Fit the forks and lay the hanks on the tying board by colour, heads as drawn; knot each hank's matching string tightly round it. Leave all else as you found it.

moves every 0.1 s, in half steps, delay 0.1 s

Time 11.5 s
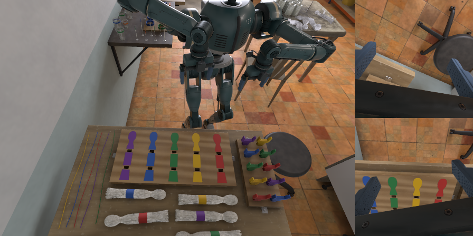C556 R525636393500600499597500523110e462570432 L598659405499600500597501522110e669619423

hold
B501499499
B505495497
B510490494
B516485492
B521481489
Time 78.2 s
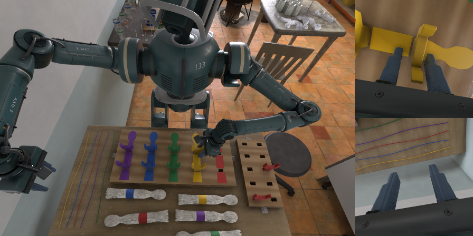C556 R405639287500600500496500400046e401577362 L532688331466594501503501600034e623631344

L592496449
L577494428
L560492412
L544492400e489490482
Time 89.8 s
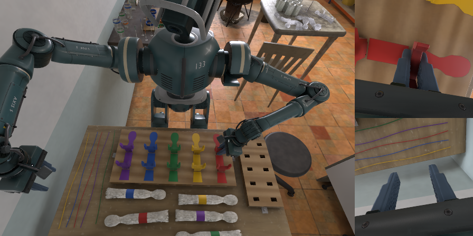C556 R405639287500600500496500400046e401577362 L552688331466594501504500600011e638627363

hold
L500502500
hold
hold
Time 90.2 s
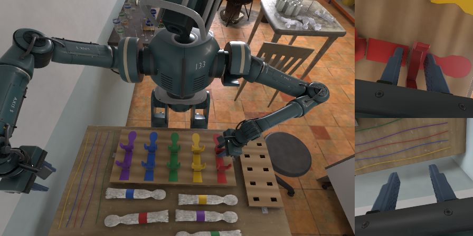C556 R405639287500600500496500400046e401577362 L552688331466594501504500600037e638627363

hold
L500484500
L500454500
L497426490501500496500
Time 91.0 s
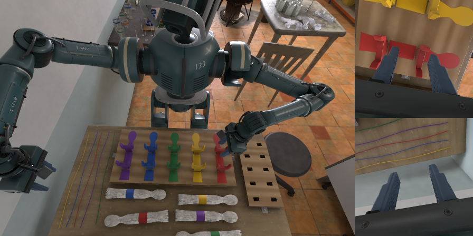C556 R405639288500600500496500400046e401577362 L549668324474597500503501600045e634621356

L458496400501500483500
L458514400499498482500
L458528400498498483500
L460538404498500483500
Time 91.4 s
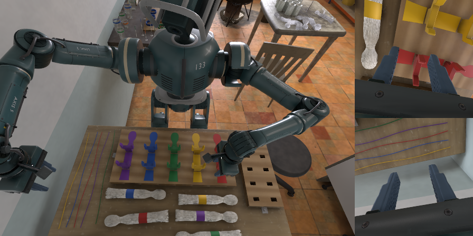C556 R405639287500600500496500400046e401577362 L540668303486599501502499600045e617618337

L460546407498500483500
L466546419498498486500
L476542436498498489500
L485530461498500493500
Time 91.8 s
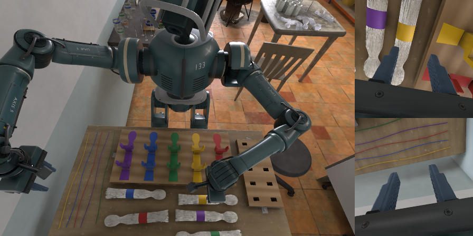C556 R405639287500600500496500400046e401577362 L532676284497600501501499600045e599620326

L495516484
L501506496498500499500
hold
hold
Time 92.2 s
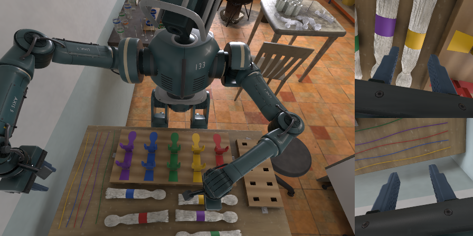C556 R405639287500600500496500400046e401577362 L531679281500600500501500600045e593622324

L497522500500502500500
L497544500
L497558500500502500500
L498560499
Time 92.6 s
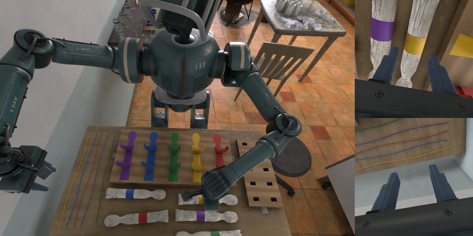C556 R405639287500600500496500400046e401578362 L531685281500600500502500600045e592624323

L499556502
L499544502
L500524500
hold
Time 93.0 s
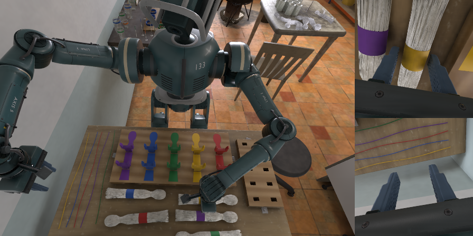C556 R405639287500600500496500400046e401578362 L530696281500600500503500600045e591629324

hold
hold
L500500500500500500460
L500500500500500500460
L500500500500500500461
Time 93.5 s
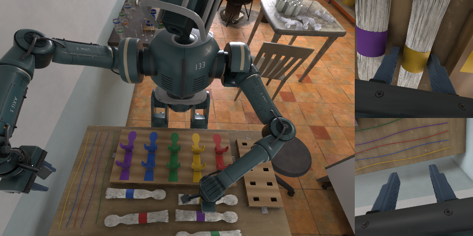C556 R405639287500600500496500400046e401578362 L530696281500600500503500600039e591630324

hold
L500496500
L500476500500498500500e506478499
L500452500500492500500e508468499
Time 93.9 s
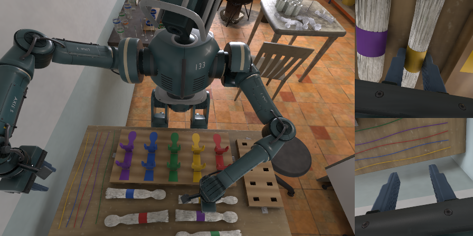C556 R405639287500600500496500400046e401578362 L530696281500600500503500600025e591630324

L499440502498478499500
L499438504500468500500
L498440506500462500500
L498444509500462500500
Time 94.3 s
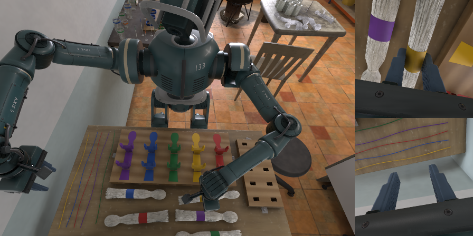C556 R405639287500600500496500400046e401578362 L530685282500600500489500599025e592623323

L498446516500462500500
L498446519500462500500
L499448524500460500500
L497452530500460500500
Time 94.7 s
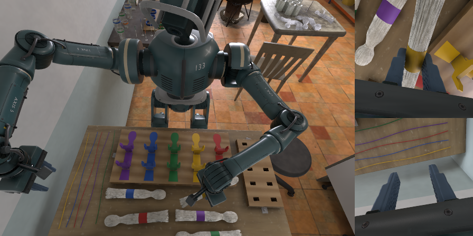C556 R405639287500600500496500400046e401578362 L530673284500600500461500592025e594618324

L496458538500462500500
L497464543500462500500
L496470548500462500500
L494478551501462498500
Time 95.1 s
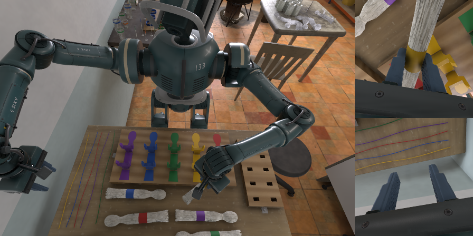C556 R405639287500600500496500400046e401578362 L529664292500600499436500577025e597614325

L494486554501462498500
L493494555500462500500
L495502556500462500500
L496508555500462500500
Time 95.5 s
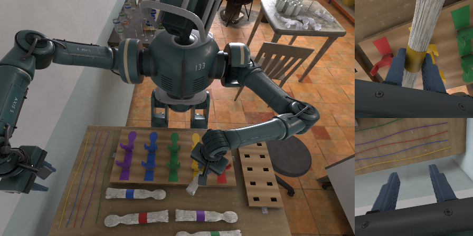C556 R405639287500600500496500400046e401578362 L528661304500600500417501556025e600612326

L496514555502462501500
L496520552502460501500
L495528549500460500500
L496534545500462500500
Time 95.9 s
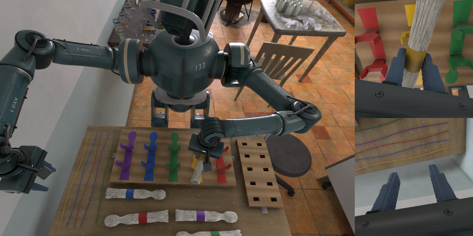C556 R405639287500600500496500400046e401578362 L528664315500600500405500531025e602613327

L497540533500468500500
L498544519500474500500
L500548510500484500500
L500542503
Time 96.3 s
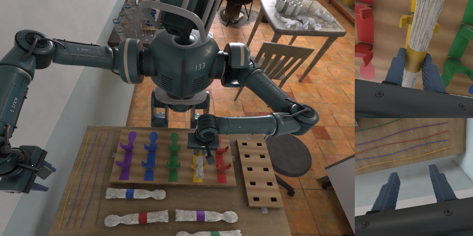C556 R405639287500600500496500400046e401578362 L527672322500600500400500507025e602616327

L500526500
hold
hold
hold
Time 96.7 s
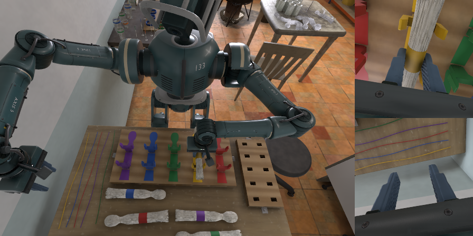C556 R405639287500600500496500400046e401578362 L527678323500600500400500504025e602620327

L500500500500500500521
hold
hold
hold
hold
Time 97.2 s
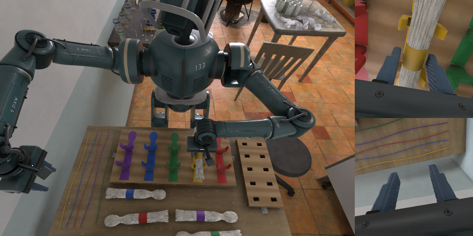C556 R405639287500600500496500400046e401578362 L527678323500600500400500504044e602620327

hold
L500484500
L500458500
L500446493500508500500
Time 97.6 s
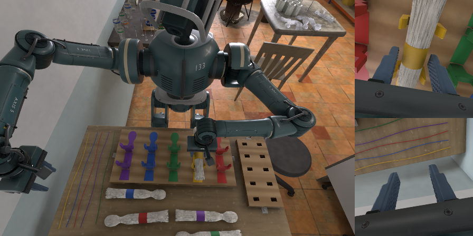C556 R405639287500600500496500400046e401578362 L527676323500600500400500504046e602619327

L501452483501522498500
L500464467501532498500
L498476456500538500500
L500486450500538500500e492492497
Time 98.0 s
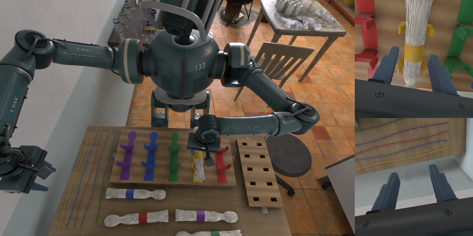C556 R405639287500600500496500400046e401578362 L527667318500600500402500521046e602614327

L502492448500538500500e492492497
L500498447500540500500
L500502447500540500500
L501504446500540500500
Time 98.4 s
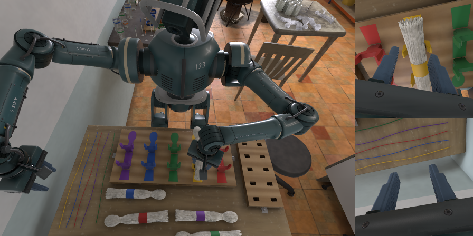C556 R405639287500600500496500400046e401578362 L527665307500600500413500549046e600613326

L501506446500538500500
L500506447500538500500
L500508447500540500500
L502510448500540500500
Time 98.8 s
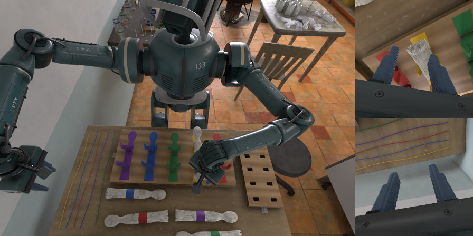C556 R405639287500600500496500400046e401578362 L527666295500600500430500571046e596614325

L502512448499540502500
L502514448499538502500
L500516450500538500500
L500518450500540500500
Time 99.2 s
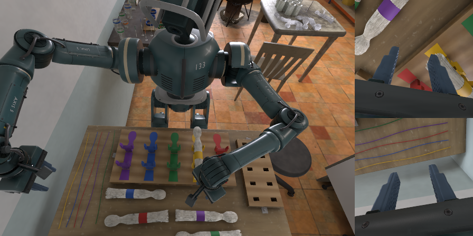C556 R405639287500600500496500400046e401578362 L527669284500600500453500588046e592616323

L499520452498540499500
L501524453498540499500
L501528453500540500500
L501530456500538500500
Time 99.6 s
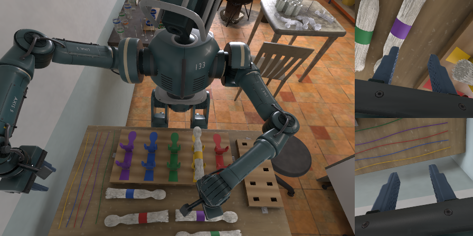C556 R405639287500600500496500400046e401578362 L527674274500600500481500598046e586618321

L502530461500536500500
L501524473500528500500
L500512487
hold
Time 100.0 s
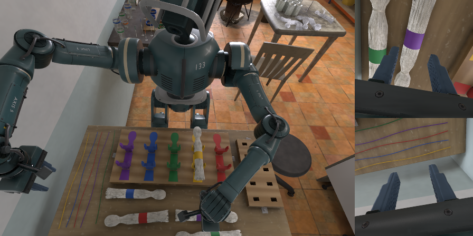C556 R405639287500600500496500400046e401578362 L527679266500600501504499600046e580621320

hold
hold
hold
L498520499499502502500
L497542500
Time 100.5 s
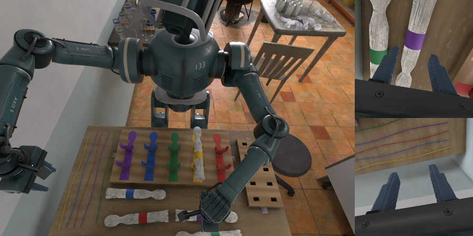C556 R405639287500600500496500400046e401578362 L527680266500600500504500600046e579621320

L497560500500502500500
L499562502
L500554500
L500540500
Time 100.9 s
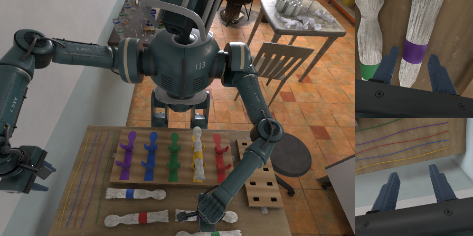C556 R405639287500600500496500400046e401578362 L527692267500600500505500600046e578627321

L500524500
hold
hold
L500500500
L500500500500500500460
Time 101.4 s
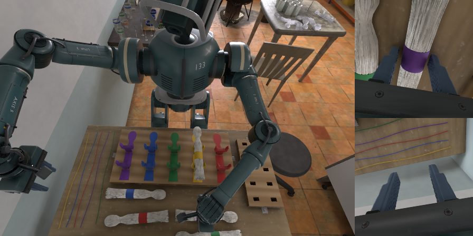C556 R405639287500600500496500400046e401578362 L527696266500600500505500600046e578630321

L500500500500500500460
L500500500500500500460
L500500500500500500466
L500496500
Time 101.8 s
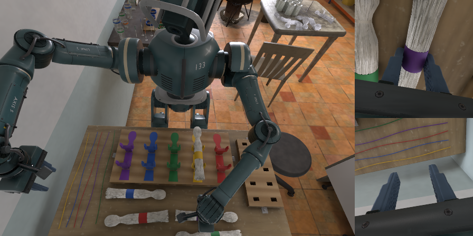C556 R405639287500600500496500400046e401578362 L527696266500600500505500600029e578630321

L499472502500498500500
L496444502502492501500
L490422507503480502500
L481416515505470506500
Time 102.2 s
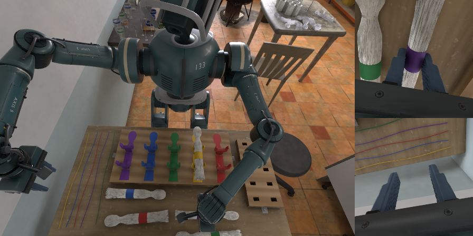C556 R405639287500600500496500400046e401578362 L526688267499600501501499600025e578627321

L469418524505464506500
L457426533508464506500
L446436542508464506500
L438450545506464505500
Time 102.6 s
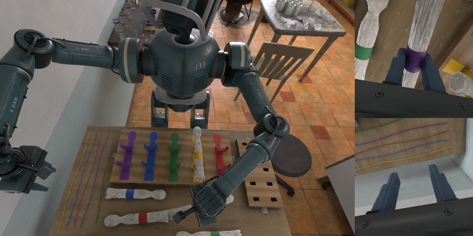C556 R405639287500600500496500400046e401578362 L519671273494600505475494597025e579620320

L434460550505464506500
L429468554507464508500
L429476554508464506500
L426480554506464505500
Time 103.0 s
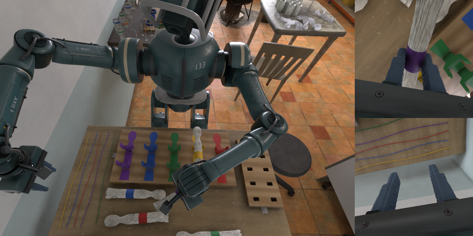C556 R405639287500600500496500400046e401578362 L504663284488599507451488586025e575616320

L426486554505464506500
L425490556507464508500
L428496555508464506500
L425498556505464506500
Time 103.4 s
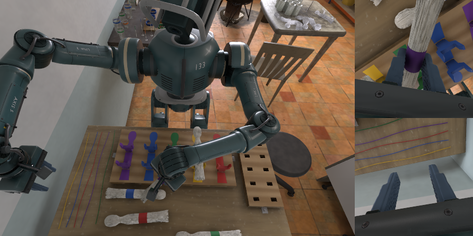C556 R405639287500600500496500400046e401578362 L489661296482598508431481570025e569616319

L425502556505464506500
L426504554507464508500
L427508553508464506500e456498504
L426510554506464505500
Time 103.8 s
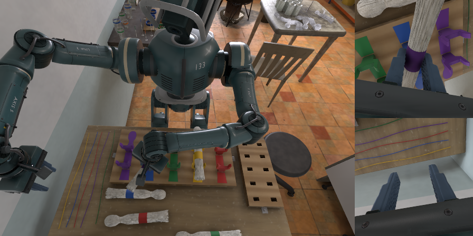C556 R405639287500600500496500400046e401578362 L473661308475597507416475548025e561616320

L427514553505464506500
L427520553507464508500
L431524551507464508500
L435530549505466506500
